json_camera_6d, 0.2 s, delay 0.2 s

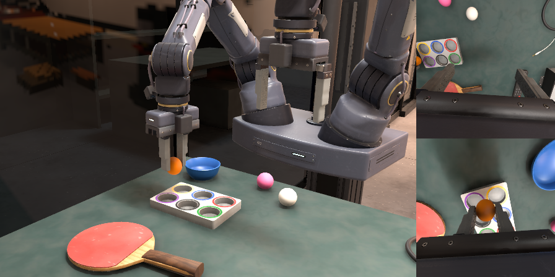R -76 53 894, -1 95 30, 72 -20 67, 34. L 142 -54 718, -1 95 31, 70 23 -68, 110. Camera 418, 1 -95 -31
{"right": {"position": [-0.076, 0.053, 0.894], "rotation": [-0.696, -0.222, 0.682, 0.718, -0.198, 0.668], "gripper": 0.034}, "left": {"position": [0.142, -0.054, 0.718], "rotation": [0.718, -0.213, 0.663, 0.696, 0.228, -0.681], "gripper": 0.110}}

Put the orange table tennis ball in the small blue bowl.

{"right": {"position": [-0.035, 0.021, 0.980], "rotation": [-0.697, -0.224, 0.681, 0.717, -0.206, 0.666], "gripper": 0.030}, "left": {"position": [0.142, -0.054, 0.719], "rotation": [0.718, -0.211, 0.663, 0.696, 0.227, -0.681], "gripper": 0.110}}
